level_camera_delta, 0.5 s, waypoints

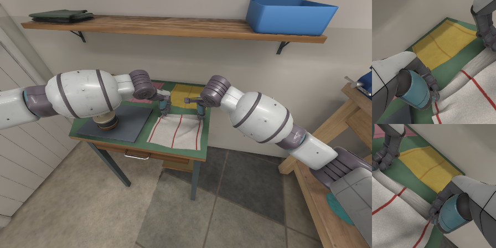R 79 480 513, 0 100 -2, -1 2 100, 0, tips 22 58 148, 30 70 153, 7 66 151. L -113 479 554, -1 100 0, -29 0 -96, 0, tips 23 -52 151, 30 -70 154, 6 -65 152. Base. Head 2 46. Camera 1240, 0 72 70, 100 0 0

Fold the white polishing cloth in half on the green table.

R500502497500500500500t503516493i500483493m500496499 L500502500500500500500t502479490i499518493m500503498 B500500500
